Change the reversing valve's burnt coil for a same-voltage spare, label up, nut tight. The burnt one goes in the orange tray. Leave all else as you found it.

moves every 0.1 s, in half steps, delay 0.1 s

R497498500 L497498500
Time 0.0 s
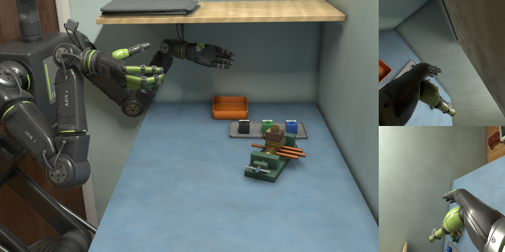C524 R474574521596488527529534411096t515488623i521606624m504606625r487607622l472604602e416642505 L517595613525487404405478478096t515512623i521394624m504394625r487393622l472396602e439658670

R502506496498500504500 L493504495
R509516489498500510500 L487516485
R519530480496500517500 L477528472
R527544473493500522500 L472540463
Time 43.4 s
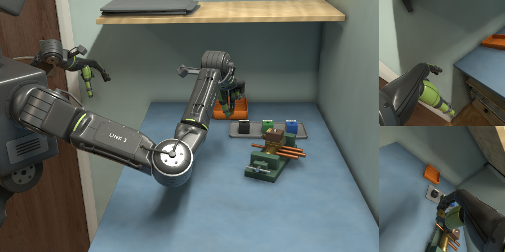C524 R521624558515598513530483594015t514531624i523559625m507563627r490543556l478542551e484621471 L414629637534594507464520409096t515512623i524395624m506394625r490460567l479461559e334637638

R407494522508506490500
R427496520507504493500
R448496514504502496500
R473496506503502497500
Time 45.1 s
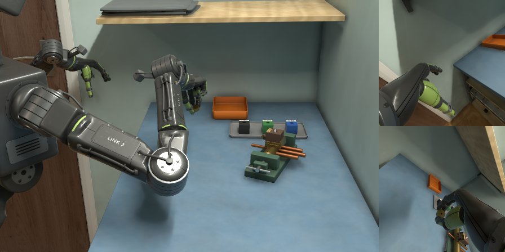C524 R499623565524595520534472590015t515530625i523559625m506563626r490543556l478542551e483624469 L414629637534594507464520409096t515512623i524395624m506394625r490460567l479461559e334637638

B500501484
B501501475
B501502466
R499498499 B501502458
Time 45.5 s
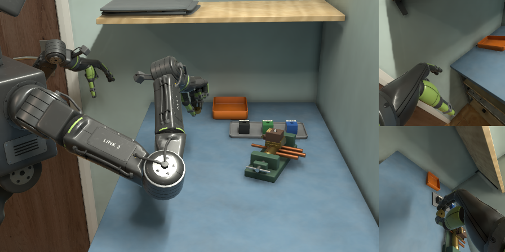C524 R500623559525595519538472588015t515530625i523559625m506563626r490543556l478542551e480624464 L419629635535594506460520411096t515512623i524395624m506394625r490460567l479461559e339637640

B501502451
B501502444
B501503438
B501503433
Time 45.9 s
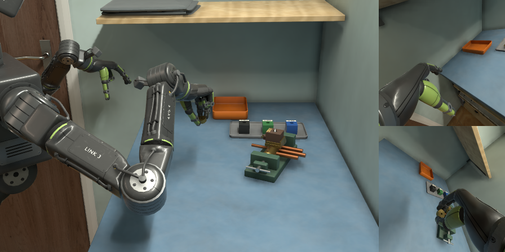C524 R504623539528595515551472582015t515530625i523559625m506563626r490543556l478542551e469624449 L434629627535594500447520418096t515512623i524395624m506394625r490460567l479461559e356637643

B502503428
B502503424
B502504422
B502504420
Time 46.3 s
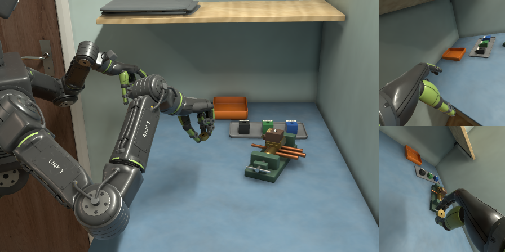C524 R503623511530595509567472569015t515530625i523559625m506563626r490543556l478542551e450624429 L455629611534594493430520431096t515512623i524395624m506394625r490460567l479461559e382637644

B502503420
B502503421
B501503421
B501503423
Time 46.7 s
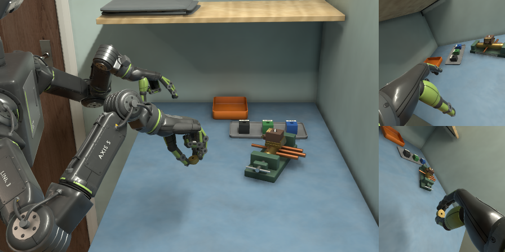C524 R495623479532595501582472550015t515530625i523559625m506563626r490543556l478542551e424624413 L473629589531594485416520450096t515512623i524395624m506394625r490460567l479461559e410637638

B502503427
B502503432
R500498503499500501500 B501503437
B501503444
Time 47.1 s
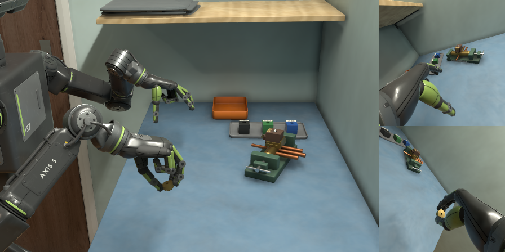C524 R481623452531595494591472530015t515530625i523559625m506563626r490543556l478542551e397624405 L484629564527594478407520470096t515512623i524395624m506394625r490460567l479461559e435637626

B501502450
B501502457
B501502465
B501501474
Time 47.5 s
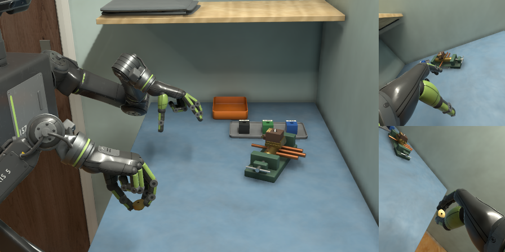C524 R468623436529595489595473516015t515530625i523559625m506563626r490543556l478542551e378624402 L488629546523594474403520485096t515512623i524395624m506394625r490460567l479461559e449637616

B500501482
B500500491
hold
hold
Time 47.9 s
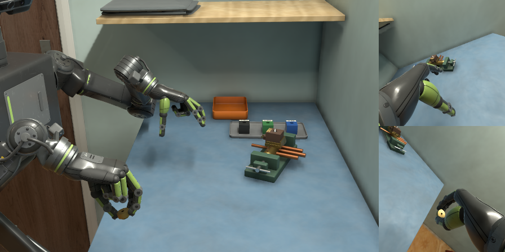C524 R462623431528595487596473510015t515530625i523559625m506563626r490543556l478542551e370624402 L489629539522594473402520491096t515512623i524395624m506394625r490460567l479461559e455637611

L501498501t500499500i500501500m500501500
L517496504504504502500t500488501i500515501m500512500
L538492506511508503500
L559490509517512504500t500486501i500513500m500512500
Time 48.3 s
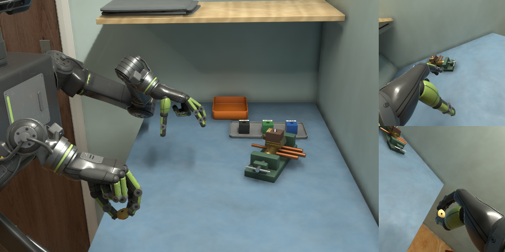C524 R463623431528595487596473510015t515530625i523559625m506563626r490543556l478542551e370624402 L491629540521594474402520493096t515510624i524399625m506397625r490460567l479461559e455636611

Rt500513496 L573490509520516504500t500488500i500504500m500512500
L586488512522520504500t500494500i500505500m500506500
L590486513525520504500t500494500i500505500m500505500
L593486513527520503500t500494500i500503500l500499500
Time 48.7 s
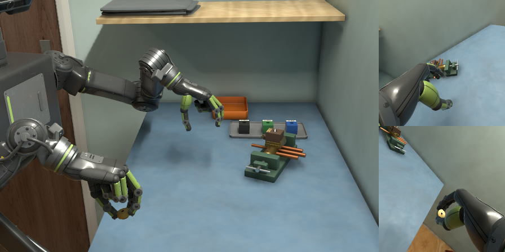C524 R463623431528595487596473510015t514531624i523559625m506563626r490543556l478542551e370624402 L507627542515598486402516507066t515493624i524411625m506412625r490460567l479461559e459629610

L594488515527520500500t501479498i499509500m500510499r500499498l500499499
L593490513527522500500t500493500i500504500m500504500r500499499l500499500
L594490515527522497500t500504500i500499500m501500500l500500501
L594492515527520494500r500500501
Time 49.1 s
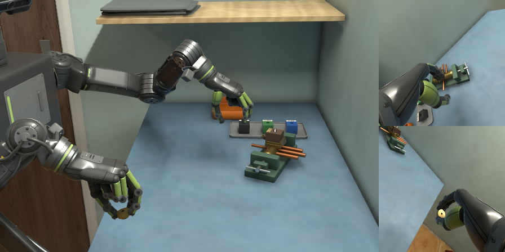C524 R463623431528595487596473510015t514531624i523559625m506563626r490543556l478542551e370624402 L528625545512599505404510525045t516479624i523420625m506419625r490460565l479461559e465620605

L590496516527520494500t500508500i500497500m500498500
L583498514524518494500
L572498514522516494500
L553500511516514494500
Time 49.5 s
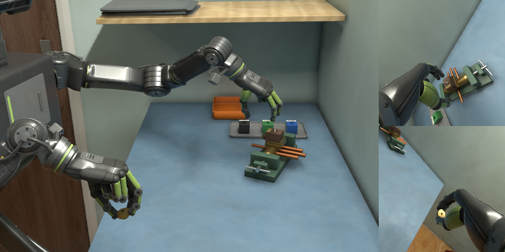C524 R463623431528595487596473510015t514531624i523559625m506563626r490543556l478542551e370624402 L548624548516596522409506541059t515490624i524416625m506415625r490460566l479461560e469611596

L536500508510510496500
L518498505506504497500
hold
L499498501500500497500
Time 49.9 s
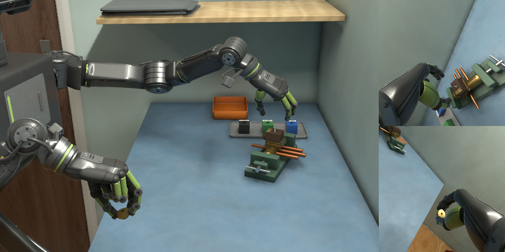C524 R463623431528595487596473510015t514531624i523559625m506563626r490543556l478542551e370624402 L557624550519594530412503548060t515491624i524416625m506416625r490460566l479461560e471607591

hold
L499502501
L499520499
L499540499500502500500
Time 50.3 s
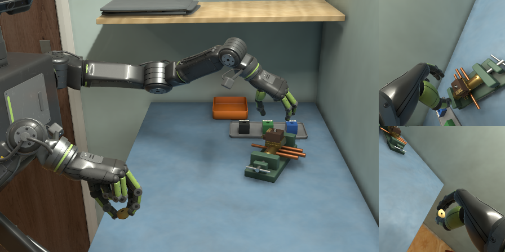C524 R463623431528595487596473510015t514531624i523559625m506563626r490543556l478542551e370624402 L557624550521593530412504548060t515491624i524416625m506416625r490460566l479461560e471608591

L499546499
L499538501
L497530503
L497522503t500494500i500505500m500505500
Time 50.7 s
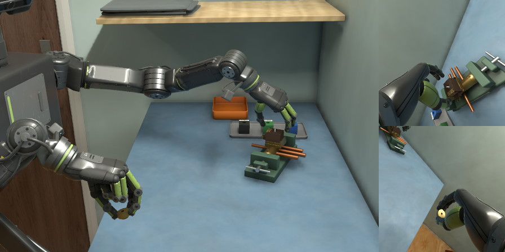C524 R463623431528595487596473510015t514531624i523559625m506563626r490543556l478542551e370624402 L558634550521593530413504548060t515491624i524416625m506416625r490460566l479461560e470613592

L499516501
L499510501t500494500i500505500m500505500
L499506501t500495500i500505500m500505500
Li500505500m500505500
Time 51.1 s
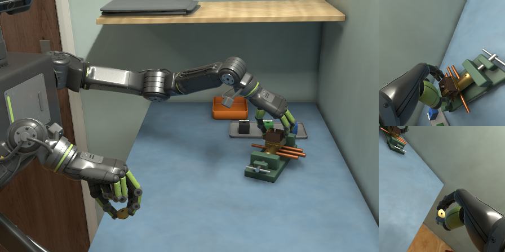C524 R463623431528595487596473510015t514531624i523559625m506563626r490543556l478542551e370624402 L557638550521593529413504548050t515485624i524420625m506420625r490460566l479461560e469615593

Lt500497500i500505500m500505500
Lt500497500i500505500m500505500
Lt500496500i500505500m500505500
Lt500495499i500503499m500502499
Lt501484497i499507498m500507497r500500497l500500498
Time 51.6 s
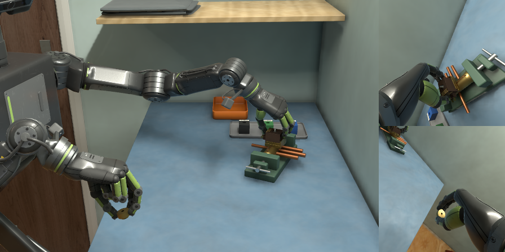C524 R463623431528595487596473510015t514531624i523559625m506563626r490543556l478542551e370624402 L558638550521593529413504548041t515482624i524426626m506426626r490460566l479461560e469615593

Lt502474493i499512497m500512496l501500497
Lt502472493i499514497m500513496r500500497
L497494503t502472492i499515497m500514496r500500497l501499497
L499484501m499515496r500500497
L499468501i498515497r500500497l500500498e504480499
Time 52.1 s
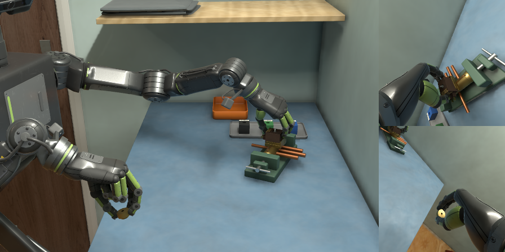C524 R463623431528595487596473510015t514531624i523559625m506563626r490543556l478542551e370624402 L557638550521593529413504548038t515480624i524427625m507426625r490460563l479461557e469615593

L497454500r500500497l500500498e506472497
L499444501
L497446500r500499497l500499498
L497456500
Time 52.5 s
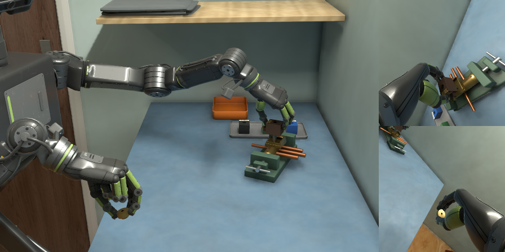C524 R463623431528595487596473510015t514531624i523559625m506563626r490543556l478542551e370624402 L557630550521593530413504548038t515480624i524427625m506427625r490460559l479460554e470610592

L499474501
Rt502513496i499495498m500493498 Lr499499498l500499498
hold
hold
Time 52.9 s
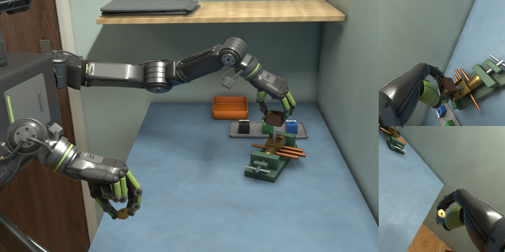C524 R463623431528595487596473510015t514531624i523559625m506563626r490543556l478542551e370624402 L557624550521593530413504548038t515480624i524427625m506427625r490459557l479459552e471607591

L485500519r500498499
L471504540
L461510565500502500500
L455514581
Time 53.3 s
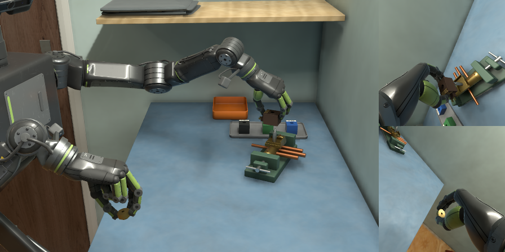C524 R463623431528595487596473510015t514531624i523560625m507564627r490543556l478542551e370624402 L555625554521593530413504548038t515480624i524427625m506427625r490457556l478458551e470609597

Rm499491497 L451516592500504500500
L453514597
L455514600499504501500
L458512603499506501500
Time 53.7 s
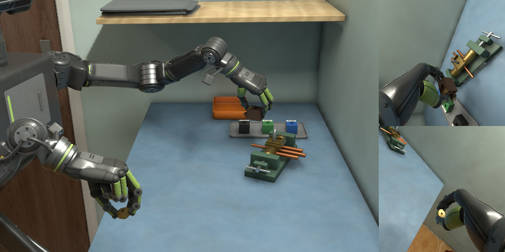C524 R463623431528595487596473510015t515531624i523560625m506563627r490543556l478542551e370624402 L545629573522593529414505551038t515480624i524427625m506427625r490457556l478458551e461615617

L463512606501508501500e439490585
L469510606501508501500
L475510606500508500500
L479510608500508500500
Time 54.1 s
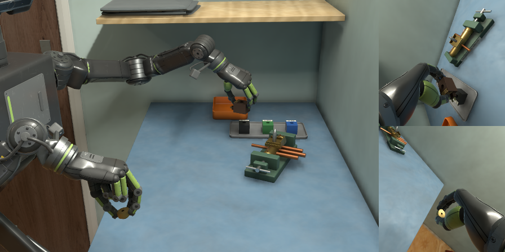C524 R463623431528595487596473510015t515531624i523560625m506563627r490543556l478542551e370624402 L537632596523593528417504555038t515480624i524427625m506427625r490457556l478458551e448614635

L483510610500508503500
L487508608499510501500
L494508607500510500500
L499508606500510500500
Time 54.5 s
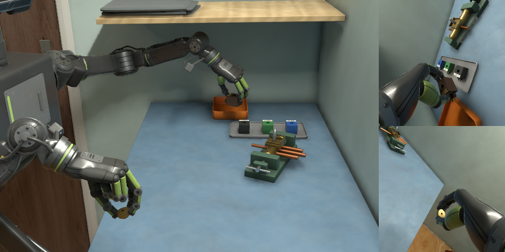C524 R463623431528595487596473510015t515531624i523560625m506563627r490543556l478542551e370624402 L534635620525594526421504561038t515480624i524427625m506427625r490457556l478458551e436609646

L501508599500510500500
L503508587503510500500
L504506567503508500500
L503502543
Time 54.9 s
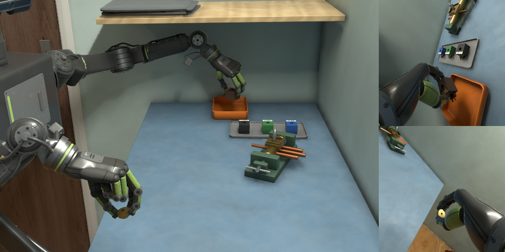C524 R463623431528595487596473510015t515531624i523560625m506563627r490543556l478542551e370624402 L535638642526594524426504567038t515480624i524427625m506427625r490457556l478458551e433608648

L500500518500502500500
L498496504
hold
hold
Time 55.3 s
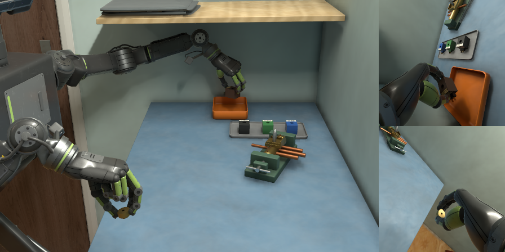C524 R463623431528595487596473510015t515531624i523560625m506563627r490543556l478542551e370624402 L536639648527594523428504569038t515480624i524427625m506427625r490457556l478458551e435608647

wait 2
Rt500512496 L497496497
L499494496
L497494497
hold
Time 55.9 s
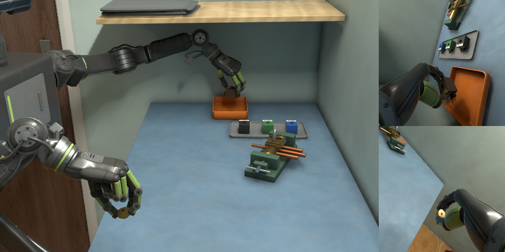C524 R463623431528595487596473510015t514531624i523560625m506563627r490543556l478542551e370624402 L536638648527594523427504569038t515480624i524427625m506427625r490457556l478458551e435609647

hold
hold
L497518497
L499538496
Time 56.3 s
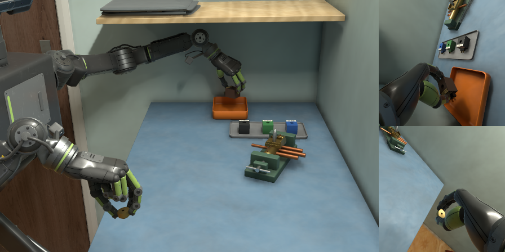C524 R463623431528595487596473510015t514531624i523559625m506563627r490543556l478542551e370624402 L536639647527594523427504569038t515480624i524427625m506427625r490457556l478458551e435608647

L500546497
L499542499
L499534499
L499526499
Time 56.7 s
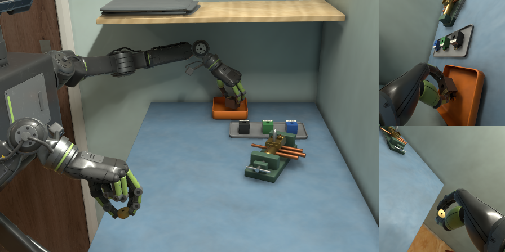C524 R463623431528595487596473510015t514531624i523559625m506563627r490543556l478542551e370624402 L536650647527594523427504569038t515480624i524427625m506427625r490457556l478458551e434611647

L499518499
L496512498
L496506498
L497504500501500499500
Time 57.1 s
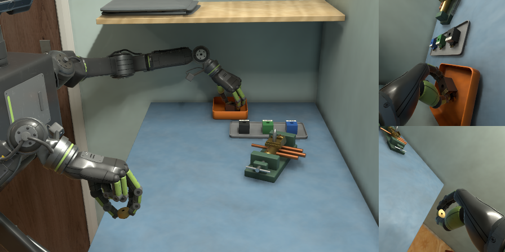C524 R463623431528595487596473510015t514531624i523559625m506563627r490543556l478542551e370624402 L536654647527594523427504569038t515480624i524427625m506427625r490457556l478458551e434613647

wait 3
L499500499t501486497i499508499m500507498
Lt501500500i500501500m500501500
Lt500502500i500498500m500498500
Lt500504500i500496500m500496500
Lt500510500i500489500m500489500r500501502l500501501
